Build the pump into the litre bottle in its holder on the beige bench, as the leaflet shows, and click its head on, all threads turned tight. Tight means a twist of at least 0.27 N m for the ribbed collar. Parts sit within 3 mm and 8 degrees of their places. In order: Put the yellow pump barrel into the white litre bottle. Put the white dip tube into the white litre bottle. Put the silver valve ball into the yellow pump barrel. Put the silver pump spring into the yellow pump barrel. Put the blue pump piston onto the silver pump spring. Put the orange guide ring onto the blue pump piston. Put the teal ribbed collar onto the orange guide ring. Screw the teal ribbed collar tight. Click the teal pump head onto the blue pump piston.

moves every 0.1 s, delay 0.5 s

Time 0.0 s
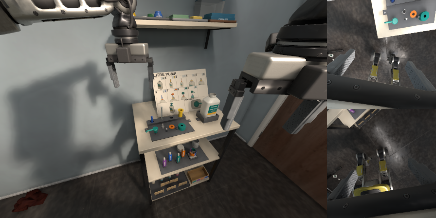C533 R547535290500600500600500492110e611493260 L476534340500600500600500492110e422491293 E505534

hold
B501500504
B503500514
B506500527
R499500501 B509500541
L498500500 B512501552
B514501562
B515501569
R499500500 B516501574
B516501575
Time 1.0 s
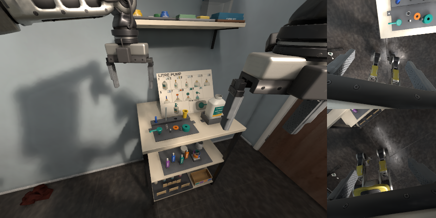C533 R547535290500600500600500492110e611493260 L476534340500600500600500492110e422491293 E505534

B516501575
R500500500 B515501571
B514501565
L500500500 B513501556
B510500546
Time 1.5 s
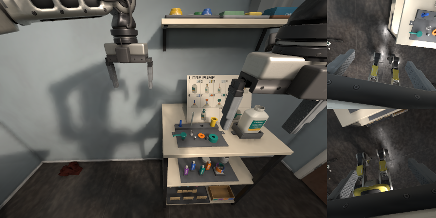C533 R547535290500600500600500492110e611493260 L475534340500600500600500492110e422491292 E505534

B507500534
R501500499 L501500499 B504500520
hold
R501500499 L502500500
R501500499
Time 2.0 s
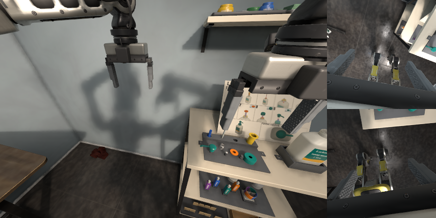C533 R547535290500600500600500492110e611493260 L475534340500600500600500492110e422491292 E505534

hold
hold
E496500
E478500
E449500
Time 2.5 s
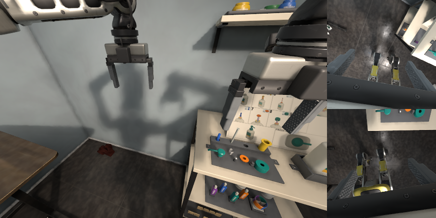C533 R547535290500600500600500492110e611493260 L476534340500600500600500492110e422491293 E505534

E415500
E386500
E368500
E366500
E378500
E405500
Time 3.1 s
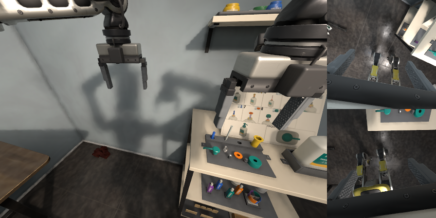C533 R539535295500600500600500504110e607493273 L463534336500600500600500504110e415491282 E498534

E440500
hold
hold
hold
hold
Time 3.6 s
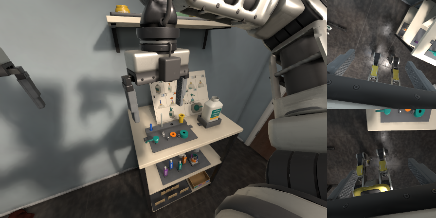C533 R495535304500600500580500560110e563493325 L408534294500600500580500560110e400491223 E463534

hold
hold
R501507510500501500460
R502514522500502500460
R503522533500503500460
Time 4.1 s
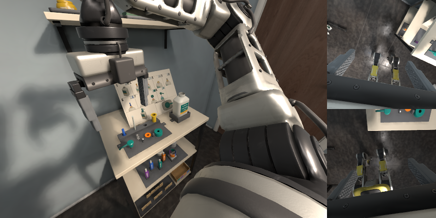C533 R479535301500600500565500576110e541493335 L396534273500600500565500576110e403491202 E451534

R504526539500504500482
R504528542500505500500
R504529544500505500500e516520505
R503529544501504500500
R504529543501504500500
R504529543500505500500
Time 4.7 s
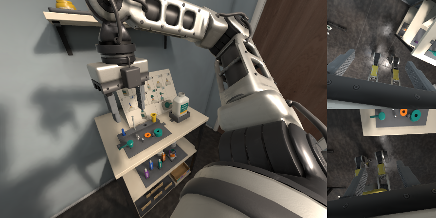C533 R480544314500600500569500573056e546501339 L396534273500600500565500576110e403491202 E451534

R504529544500505500500
R503528544501505500500
R503529543501504500500
R503529543501504500500
R504529543500505500500e497506502
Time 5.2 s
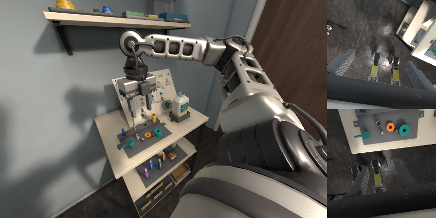C533 R482559337500600499575500567056e553512342 L396534273500600500565500576110e403491202 E451534

R503528544500505501500
R503528543501504501500
R503528541501504500500
R503525539501505500500
R502520532
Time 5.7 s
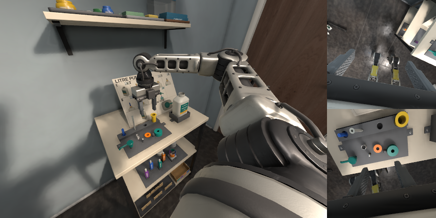C533 R484573359500600500580500561056e554518343 L396534273500600500565500576110e403491202 E451534

R501514522500502500500
R499507511
R498502504501501501500
hold
hold
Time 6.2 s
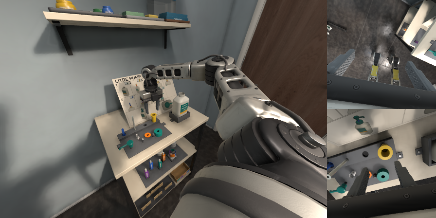C533 R486589382500600500584500553056e547523345 L396534273500600500565500576110e403491202 E451534

R501508499
R501516499
R501517499
R500513499
R500508500
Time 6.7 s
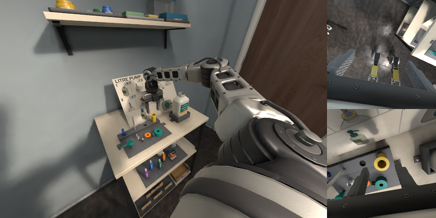C533 R486591385500600500585500552056e545524345 L396534273500600500565500576110e403491202 E451534

hold
R500500500
hold
R500499500500500499478
R500500500
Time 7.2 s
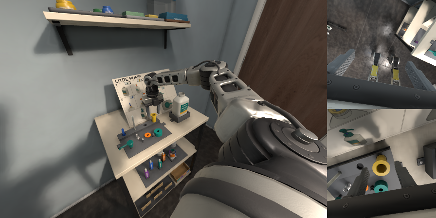C533 R486598385500600500585500552056e545526346 L396534273500600500565500576110e403491202 E451534

R500500500500500500500
hold
hold
R500500500500500500495
hold
hold
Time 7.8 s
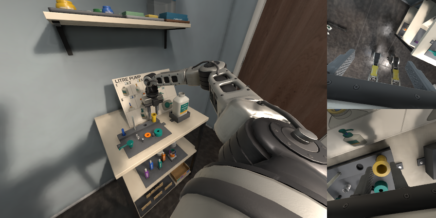C533 R486598385500600500585499552037e544526346 L396534273500600500565500576110e403491202 E451534

R499489500
R500475500
R502461501500502500500e504484498
R505454502500505500500
R510451504500507500500
R517453507499509500500
R524456510499510500500
R529460511500510500500
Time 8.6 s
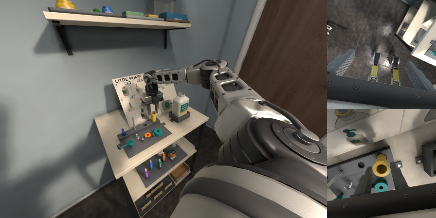C533 R486593385500600500585500552037e545524345 L396534273500600500565500576110e403491202 E451534

R535465513500510499500
R538470515500510499500
R541476516500510500500
R543480517500510500500
R543485517500510499500
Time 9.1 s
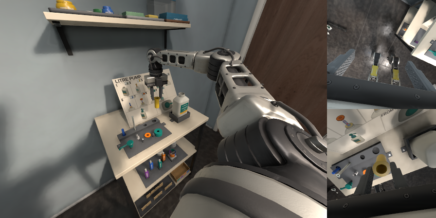C533 R495566388499600500592501538037e552516343 L396534273500600500565500576110e403491202 E451534

R540490516500510499500e508497496
R532497512501508499500e508498497
R522502508501505500500
R511503504500503500500
R503501502
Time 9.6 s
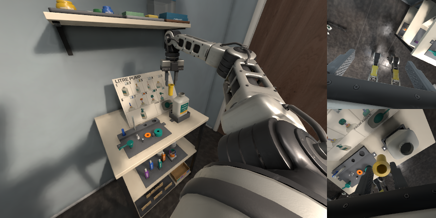C533 R516552397499600500598501520037e559515341 L396534273500600500565500576110e403491202 E451534

hold
hold
R500505500
R500509500
R500512500
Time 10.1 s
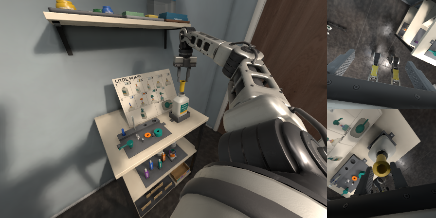C533 R529551401500600500600500510037e561515340 L396534273500600500565500576110e403491202 E451534

R500514500
R500517500
R500519500
R500521500
R500520500
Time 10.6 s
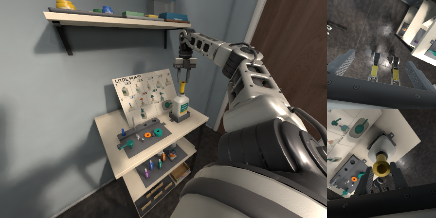C533 R529553402500600500600500509037e562516340 L396534273500600500565500576110e403491202 E451534

R500517500
R500514499
R500510500
R500506500
hold
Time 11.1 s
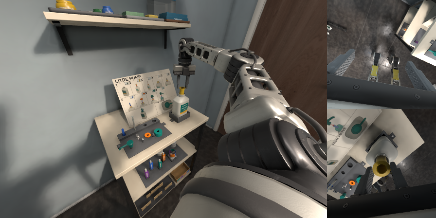C533 R529563402500600500600500510037e564520340 L396534273500600500565500576110e403491202 E451534

hold
hold
R500500500500500500511
hold
hold
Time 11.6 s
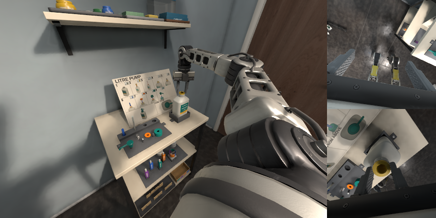C533 R529569401500600500600500509037e565522340 L396534273500600500565500576110e403491202 E451534

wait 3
R497490499
R492482496
R477484488
R464493481
R455501476e490494503
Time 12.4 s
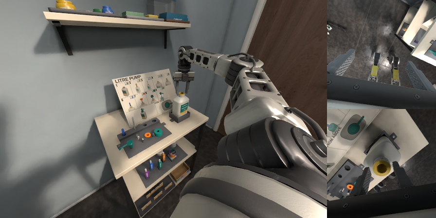C533 R529569401500600500600500509048e565522340 L396534273500600500565500576110e403491202 E451534

R451506474e486493504
R450510474e482493505
R450512474
R451513474
R451514474
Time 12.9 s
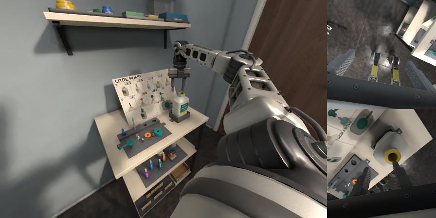C533 R520563397500600500600500509048e563520340 L396534273500600500565500576110e403491202 E451534

R452515475
R452516475
R452517475
R454517476e464499501
R462516480e469499499
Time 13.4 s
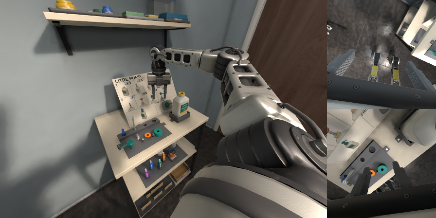C533 R493569383501600500600499509048e553517343 L396534273500600500565500576110e403491202 E451534

R472516486
R486519493
R496519498
R501513500
hold
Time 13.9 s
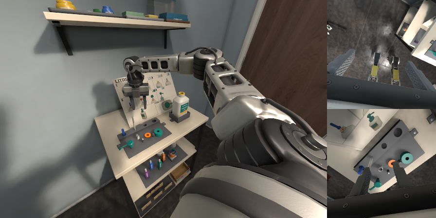C533 R468578369501600500600499509048e535516345 L396534273500600500565500576110e403491202 E451534

R500500500
hold
R500500500500500500462
hold
hold
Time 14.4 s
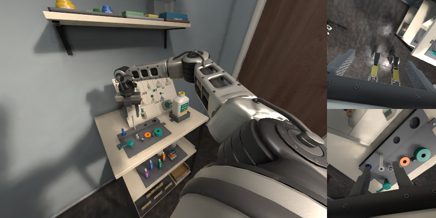C533 R460586365500600500600500509048e528519345 L396534273500600500565500576110e403491202 E451534

hold
hold
hold
R500488500
R501475501
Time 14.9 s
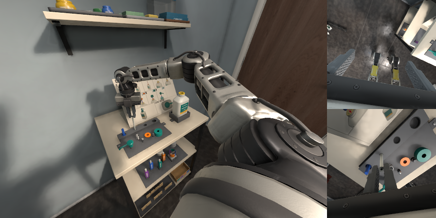C533 R460586365500600500600500509012e528519345 L396534273500600500565500576110e403491202 E451534

R508467504
R516466509
R526466514
R533468518
R538471520e528492497
R539473520e527493496
R540474521e525496496
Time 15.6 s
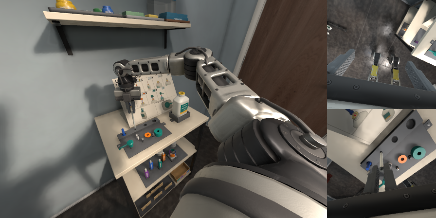C533 R462577366500600500600500509012e530516344 L396534273500600500565500576110e403491202 E451534

R541475522
R541476522
R541477521
R541478521
R542479522
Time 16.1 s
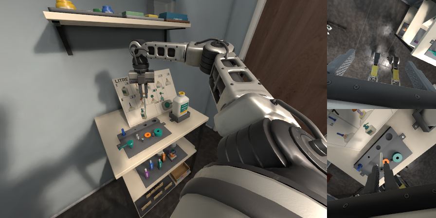C533 R481559376500600500600500510012e546511343 L396534273500600500565500576110e403491202 E451534

R542480523
R542481522
R541483522
R538487520
R530494516
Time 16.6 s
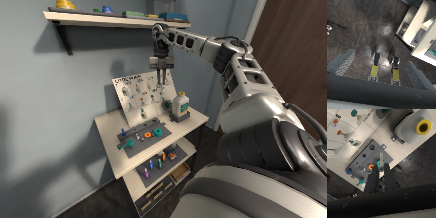C533 R501548387500600500600500510012e554511341 L396534273500600500565500576110e403491202 E451534

R520500511
R510502506
hold
hold
hold
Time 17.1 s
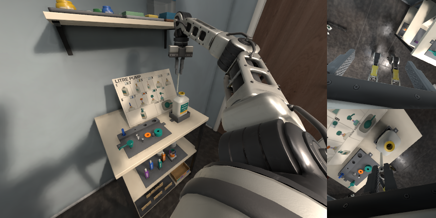C533 R525538399499600499600501509012e556510340 L396534273500600500565500576110e403491202 E451534

R500505499
R500511499e508504498
R501518500e510506498
R500522500
R500525500
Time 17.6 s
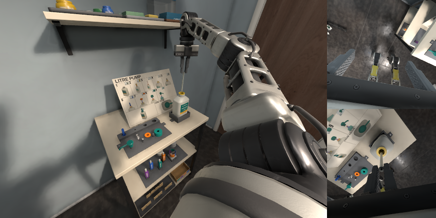C533 R529538401500600500600500510012e556510340 L396534273500600500565500576110e403491202 E451534

R500525500
R500523500
R500521500
R499521500
R500522501
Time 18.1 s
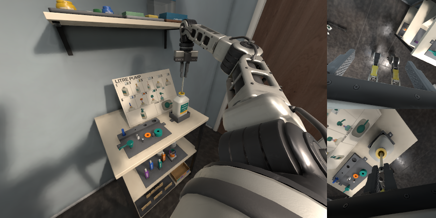C533 R529547401500600500600500509012e561514340 L396534273500600500565500576110e403491202 E451534

R500522501
R500521500
R500516500
R500511500
R500506500
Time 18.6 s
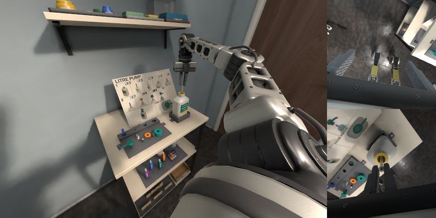C533 R529559401500600500600500509012e564519340 L396534273500600500565500576110e403491202 E451534

R500502500
hold
hold
R500499500500500500518
hold
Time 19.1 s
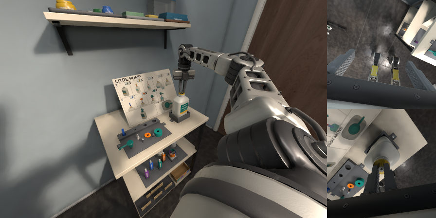C533 R529568401500600500600500509012e565521340 L396534273500600500565500576110e403491202 E451534

hold
hold
hold
hold
R497495498
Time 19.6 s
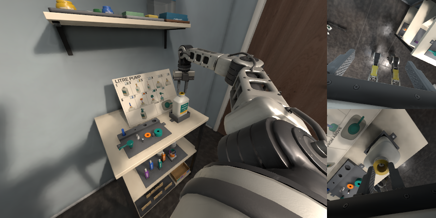C533 R529568401500600500600500509030e565521340 L396534273500600500565500576110e403491202 E451534

R492491493
R483495483
R474504473500499500500
R468511467
R465514465500499500500e502500499
R464516464500498500500e499498500
R464517464
R465518464499499501500
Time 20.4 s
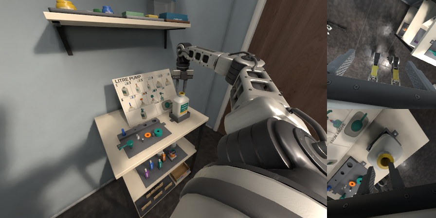C533 R524566396500600500600500510030e567522339 L396534273500600500565500576110e403491202 E451534

R465519464499499501500
R465521465500498501500
R465522466500498500500
R466523466e477494507
R467525467500499501500e473495507
